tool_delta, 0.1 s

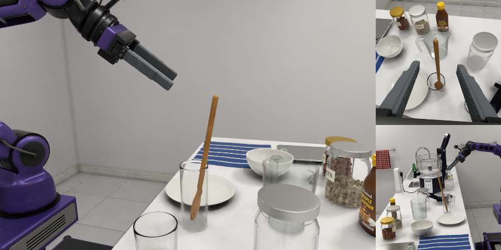R -39 35 544, 78 62 6, -7 19 -98, 60. Camera 378, 0 23 97, 100 2 0

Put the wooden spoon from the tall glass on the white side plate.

R504493516493482499500
